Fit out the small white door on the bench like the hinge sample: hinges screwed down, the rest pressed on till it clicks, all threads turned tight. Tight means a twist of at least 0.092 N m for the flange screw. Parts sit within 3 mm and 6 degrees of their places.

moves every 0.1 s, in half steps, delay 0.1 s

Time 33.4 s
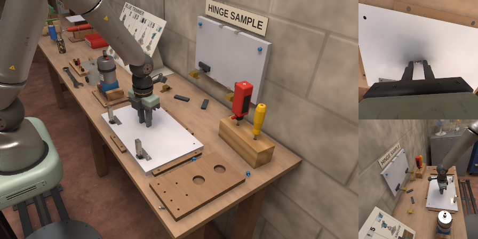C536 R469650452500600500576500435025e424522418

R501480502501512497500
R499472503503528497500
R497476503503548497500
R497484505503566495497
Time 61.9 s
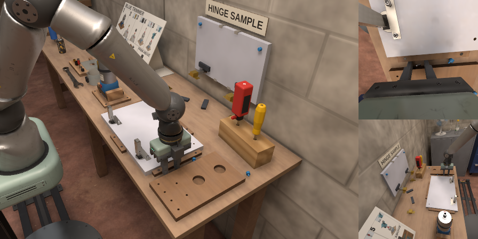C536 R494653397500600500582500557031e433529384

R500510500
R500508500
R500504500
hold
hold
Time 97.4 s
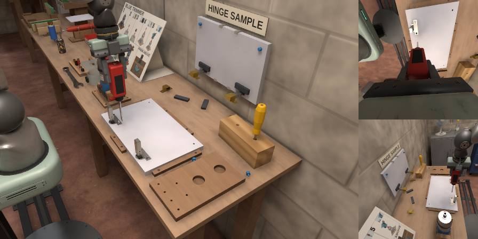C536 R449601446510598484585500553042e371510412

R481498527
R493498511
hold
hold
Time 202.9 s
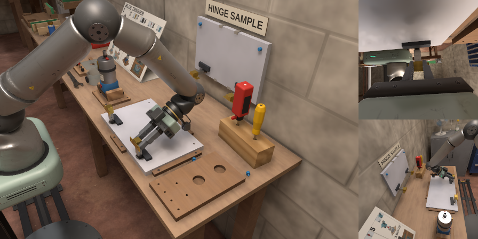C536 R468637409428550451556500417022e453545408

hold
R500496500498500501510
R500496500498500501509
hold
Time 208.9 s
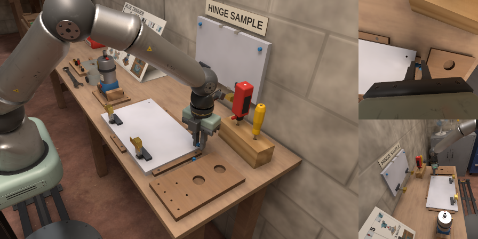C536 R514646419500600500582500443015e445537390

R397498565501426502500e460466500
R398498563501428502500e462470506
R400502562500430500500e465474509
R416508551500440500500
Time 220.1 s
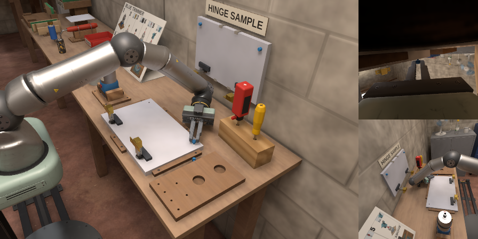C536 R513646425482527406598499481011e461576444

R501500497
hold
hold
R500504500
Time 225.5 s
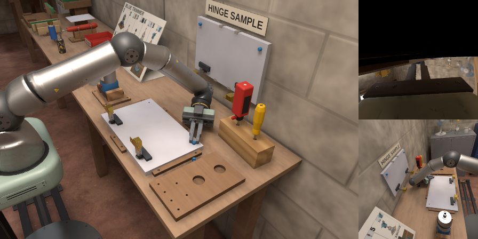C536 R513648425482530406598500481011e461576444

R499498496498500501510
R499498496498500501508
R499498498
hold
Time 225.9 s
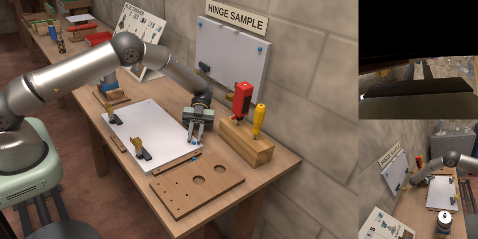C536 R513647424482529406598500481019e461575444

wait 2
R501498502
R502490506502500499500
R502470514508500499500
R504446518518500496500
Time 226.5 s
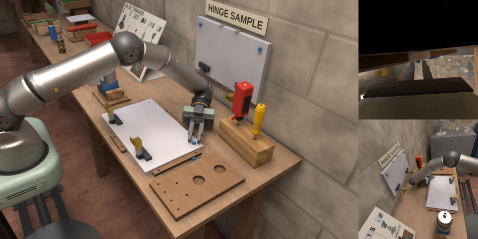C536 R513646425482530406598500481019e460575444

R502420514537500492500
R501402508553504489510e463378430
R500412500554516486500e468400422
R502442493548530486500
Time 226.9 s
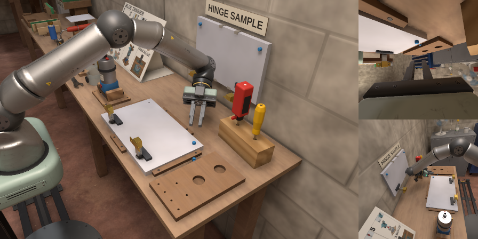C536 R513630428484554417598500480021e455556435

R500480487540548487500
R498508482530562488500
R500524481521570487500
R500526481518572486500
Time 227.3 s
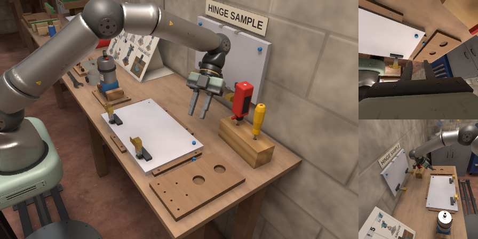C536 R513623425468578446586500449029e454548422

R500526479517572482500
R500526479515572480500
R498524480512572477500
R500526479507572477500
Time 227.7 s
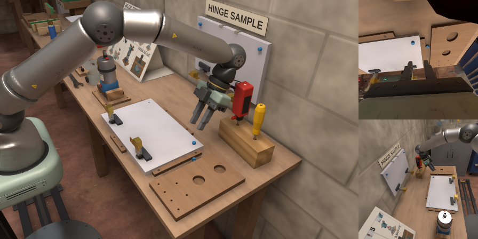C536 R513629421458588478546500411029e455548412

R500526479505572477500
R500526481503570476500
R500524479498570475500
R500524479494572477500e467466488
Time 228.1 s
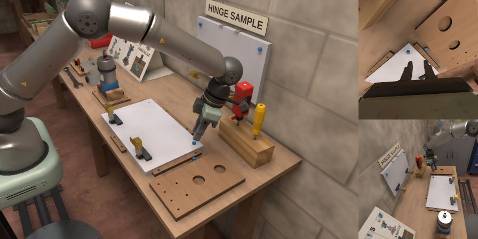C536 R513635416470595502493500400029e449540405

R500526479491572478500
R498526480489570478500
R499524484486566482500
R499524484485560486500
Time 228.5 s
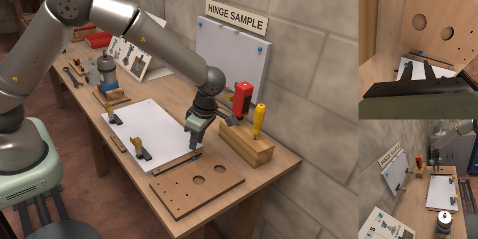C536 R513641412490599507442500419029e442534405

R500522487490544489500
R499516492494524494500
R499510496497510499500
R500506500
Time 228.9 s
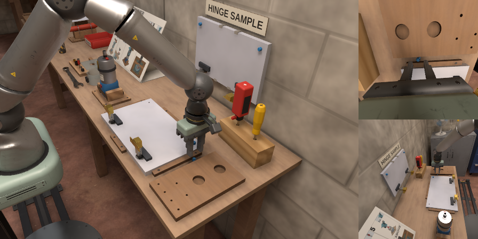C536 R512645409500600501418500443029e440532410

hold
hold
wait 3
R500504500
R500508500
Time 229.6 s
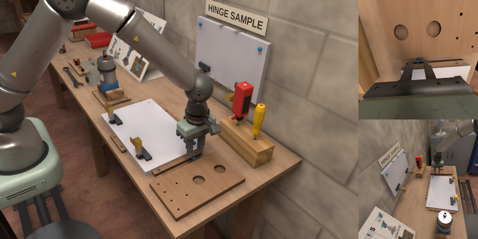C536 R512646409500600500417500444029e441532410

R500514500498500501500
R501518502
R501520502
R500518500
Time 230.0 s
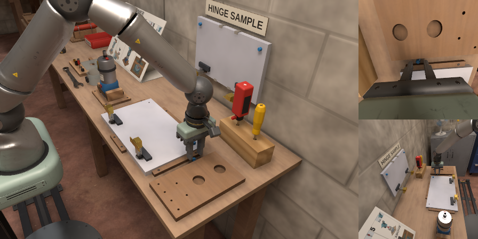C536 R512649409499600500417499444029e442534410

R498516501
R500514500
R500508500
R500504500
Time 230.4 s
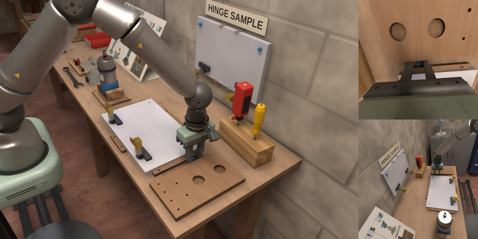C536 R512653409500600500417499444029e444535411

hold
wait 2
R500502500
R500504500
R500506500
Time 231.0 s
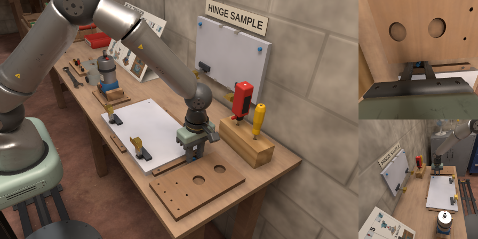C536 R512653409500600500417499444029e444535411

R500510500
R500508500
R500504500
R500504500
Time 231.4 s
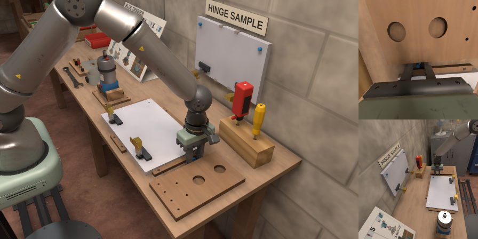C536 R512655409500600500417499444029e445536411

hold
hold
R500504500500500500471
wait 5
R500500500
R500492500
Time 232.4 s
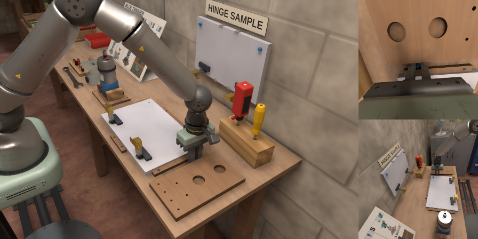C536 R512655409500600500417499444013e445536411

R495474504500496500500
R487458513499490498500
R466462538500470500500
R444472560500450500500
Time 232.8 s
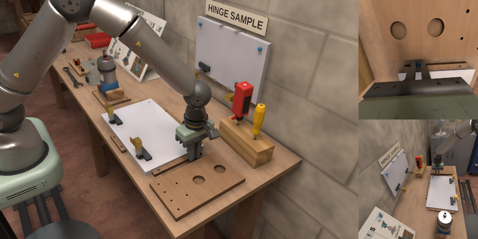C536 R511650410500600500419500441013e441533411

R427486579500436500500
R417494588500428500500
R416498590500426500500
R414498591501424502500
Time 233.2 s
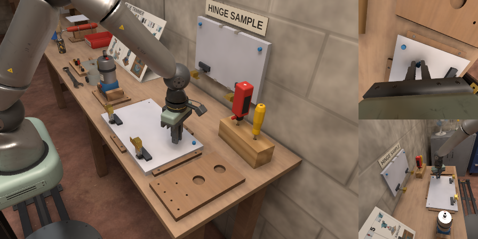C536 R496646427501600500454500411013e431525414

R412498592501424502500e465482509
R415500589500428500500e471484509
R429506574500440500500e482492514
R449514557501454502500
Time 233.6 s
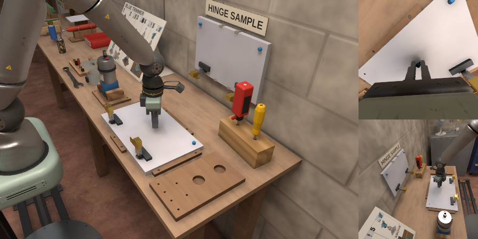C536 R477646446501600500510500401013e423521417

R471520533501474502500
R489522510500490500500
R497516503
hold
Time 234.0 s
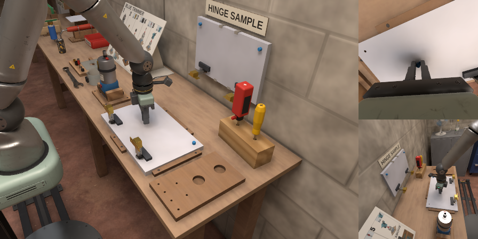C536 R469650454500600500533500406013e423522420

hold
R502502499500500500511
hold
hold
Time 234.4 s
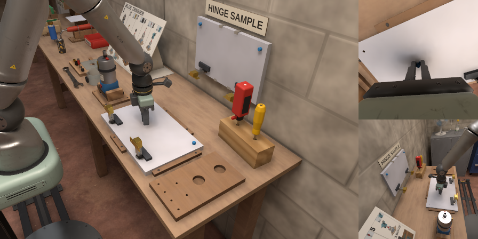C536 R469650455500600500533500406013e423522420

hold
hold
hold
hold
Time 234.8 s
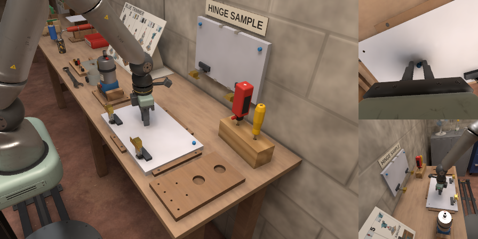C536 R469650455500600500533500406023e423522420

R502496499
R500490500502502499500
R497478499503510495500
R497468499503518489500
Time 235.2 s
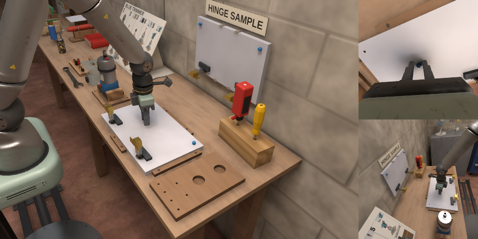C536 R469649455500600500533500405024e423521419

R496470501503534478500
R494478502505548469503
R492482502503552465500
R494484500500548468500
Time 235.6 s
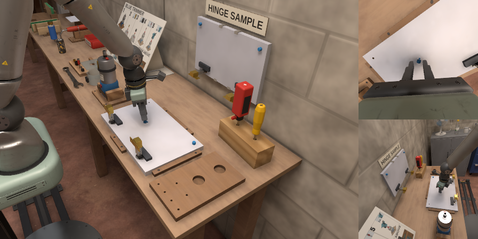C536 R469643455516599501508499400025e411516421

R496490501500534479500
R498494501499518490500
R500498500499508496500
hold
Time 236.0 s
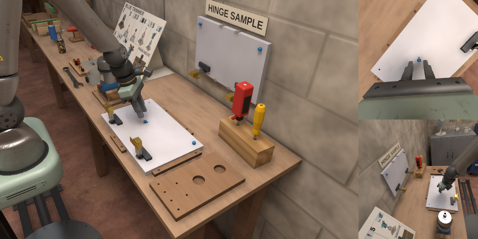C536 R468641455532595495483500402027e403515425

hold
hold
hold
R499504498
R501512497
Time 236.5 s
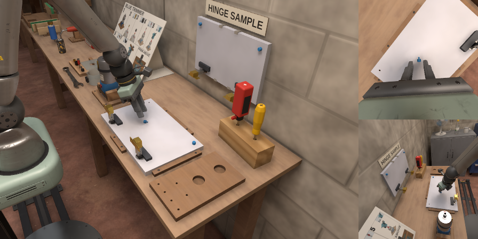C536 R468641455533594494482500402027e402515426

R501526497
R499536498
R499534498
R499526498
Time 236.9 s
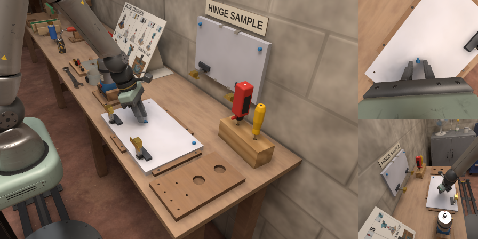C536 R468647454532594494482500402027e405517429

R500516500
R500508500
hold
hold
R500504500500500500473
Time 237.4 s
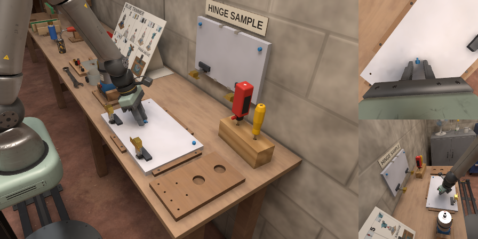C536 R468649454533594494482500402027e407518432

hold
R501504504
hold
hold
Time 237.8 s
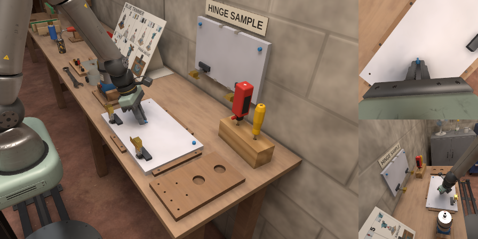C536 R468649454533594493481500402011e407518432

hold
R501500502
R501494502
R501476502501500502500
R501462504502502508500
R504464518506506523500
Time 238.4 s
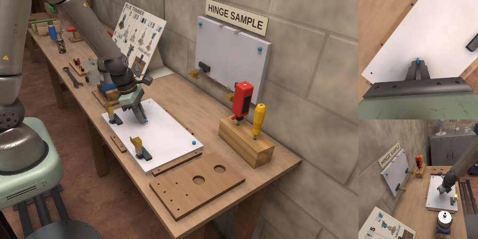C536 R468647454532594494481500402011e406517430

R502474533507508542500
R501488548512508557500
R500498557517510566500
R501504561521512571500
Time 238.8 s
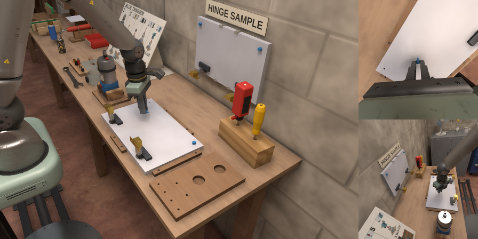C536 R468641461504600498476499403011e414518424

R500504559523512570500
R502504558525512570500
R502504558525512570500e613594491
R502504556526512567500e608604488
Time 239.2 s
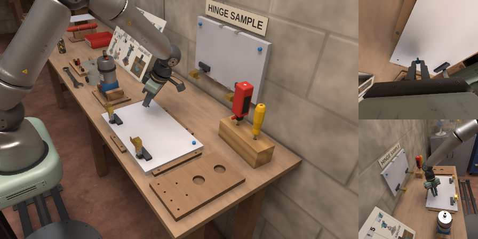C536 R468642474454587516468500405011e438533424

R501504554528512567500
R500506552526512561500
R500510544522510554500
R499512530516506537500
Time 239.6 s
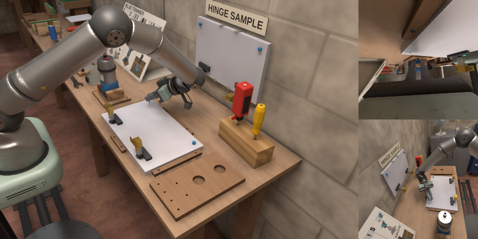C536 R469642486421551535459501409011e459555422

R501512515508504518500
R499510504
hold
hold
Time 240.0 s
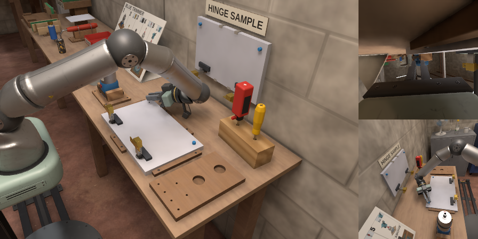C536 R469644490415533541456500410011e465567422

hold
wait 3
R500502500
hold
R500506500
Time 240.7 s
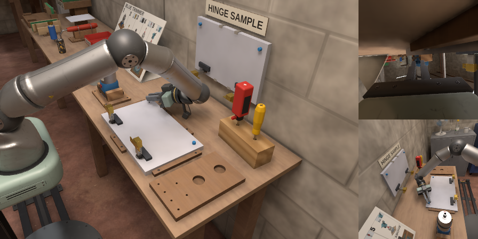C536 R469644490415534541456500410011e465567422

R500508500
R500510500
R500510500
R500510500
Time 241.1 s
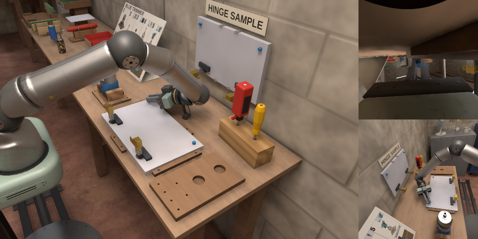C536 R469646490415534541456500410011e465568422

R500510500
hold
R500502500
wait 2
R500504500
hold
R500508500
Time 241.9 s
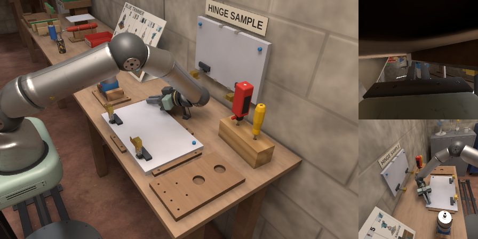C536 R469648490415533541456500410011e466569422

R500514500
R500518500
R500520500
R500522500
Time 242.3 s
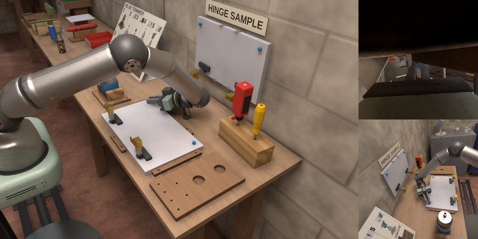C536 R469648490415532541457500410011e466570423

hold
hold
hold
R500518500
R500514500
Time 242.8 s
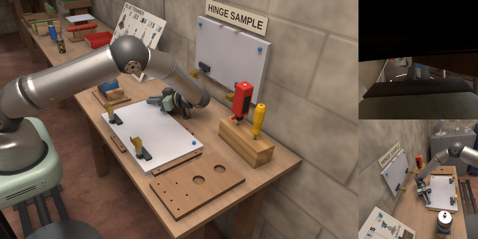C536 R469648490414531541457500410011e466571423

R500510500
R500504500
R500500500
R500498500
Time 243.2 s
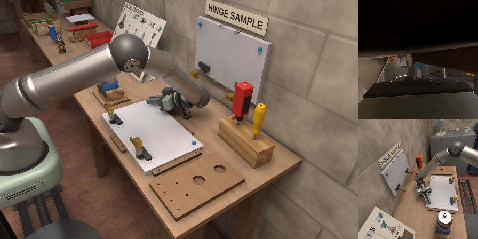C536 R469648490415533541456500410011e466570423

hold
hold
R500496500500500500510
R500496500500500500508
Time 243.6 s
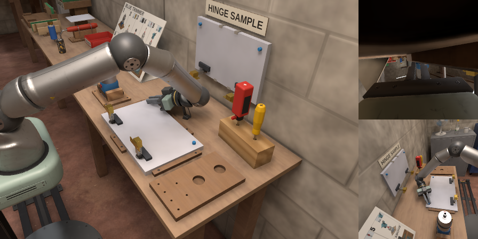C536 R469648490415534541456500410011e465569423

hold
hold
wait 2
R501498497
R505492496500498500500
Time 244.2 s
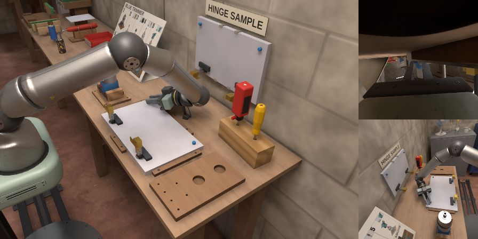C536 R469647490415534541456500410019e465569423

R510478486499494496500
R514462472496488489500
R509448451492474475500
R502442434488460462540
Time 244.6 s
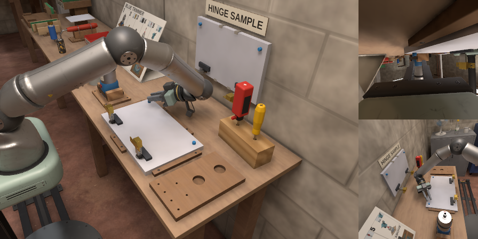C536 R471641485415540534463501407019e464565422

R494440424489450453540
R492440418492446448540
R492438416497446446518
R490438417502446447500
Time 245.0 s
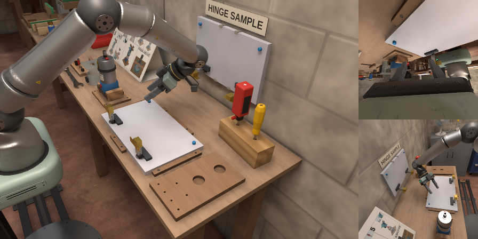C536 R470628469429570501499501400070e451545423

R492438416509446449500
R492438418513446449500
R492442423514450453500
R493450433515456462500
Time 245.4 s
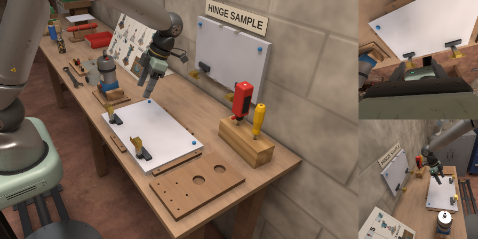C536 R468614451464592486539501408070e426522415

R495468453513470475500
R496484476506484487500
R502494493
R501498497500498500500
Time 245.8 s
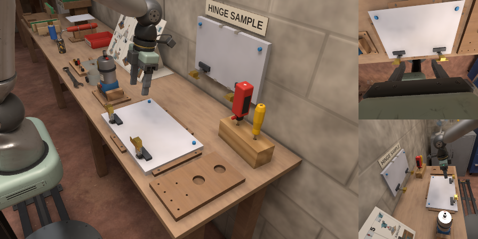C536 R467608442483598488556500417070e406513410

R500500500500500500500
hold
hold
hold
